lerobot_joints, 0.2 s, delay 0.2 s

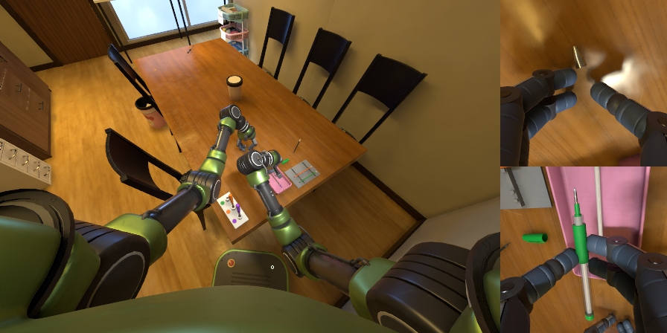R joints -36 11 107 -61 -99 -108, 535 -63 76, 31 -19 -93, -53 78 -34, 5, tips 0 -12 145, 12 10 147, -12 9 146. L joints -7 38 63 39 -93 103, 685 77 24, 1 1 -100, 2 -100 -1, 12, tips 0 15 144, 12 -14 146, -12 -13 146. Torso joints 519. Base. Camera 104 7 741, 54 5 -84, 9 -100 0
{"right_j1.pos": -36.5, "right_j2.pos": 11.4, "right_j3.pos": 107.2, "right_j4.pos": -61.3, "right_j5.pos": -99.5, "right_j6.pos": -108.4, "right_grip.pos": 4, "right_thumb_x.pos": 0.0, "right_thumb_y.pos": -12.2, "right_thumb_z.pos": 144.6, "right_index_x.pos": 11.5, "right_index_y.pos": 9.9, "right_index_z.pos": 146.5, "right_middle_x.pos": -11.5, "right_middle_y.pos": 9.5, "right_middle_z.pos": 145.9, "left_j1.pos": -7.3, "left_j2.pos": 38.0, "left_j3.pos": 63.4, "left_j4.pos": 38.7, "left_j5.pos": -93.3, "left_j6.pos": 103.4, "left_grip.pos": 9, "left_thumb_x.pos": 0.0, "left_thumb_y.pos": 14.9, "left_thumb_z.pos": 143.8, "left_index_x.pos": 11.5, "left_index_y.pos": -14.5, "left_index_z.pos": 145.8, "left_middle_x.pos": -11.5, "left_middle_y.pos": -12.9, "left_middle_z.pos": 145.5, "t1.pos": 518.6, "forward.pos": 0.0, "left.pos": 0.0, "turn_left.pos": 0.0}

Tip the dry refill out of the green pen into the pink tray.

{"right_j1.pos": -36.5, "right_j2.pos": 11.3, "right_j3.pos": 107.2, "right_j4.pos": -61.3, "right_j5.pos": -99.5, "right_j6.pos": -108.3, "right_grip.pos": 0, "right_thumb_x.pos": 0.0, "right_thumb_y.pos": 2.8, "right_thumb_z.pos": 137.6, "right_index_x.pos": 11.5, "right_index_y.pos": -3.6, "right_index_z.pos": 140.4, "right_middle_x.pos": -11.5, "right_middle_y.pos": -2.5, "right_middle_z.pos": 140.8, "left_j1.pos": -7.2, "left_j2.pos": 38.4, "left_j3.pos": 66.2, "left_j4.pos": 38.8, "left_j5.pos": -95.7, "left_j6.pos": 105.3, "left_grip.pos": 14, "left_thumb_x.pos": 0.0, "left_thumb_y.pos": 17.9, "left_thumb_z.pos": 145.8, "left_index_x.pos": 11.5, "left_index_y.pos": -16.5, "left_index_z.pos": 146.8, "left_middle_x.pos": -11.5, "left_middle_y.pos": -16.9, "left_middle_z.pos": 146.5, "t1.pos": 518.6, "forward.pos": 0.0, "left.pos": 0.0, "turn_left.pos": 0.0}
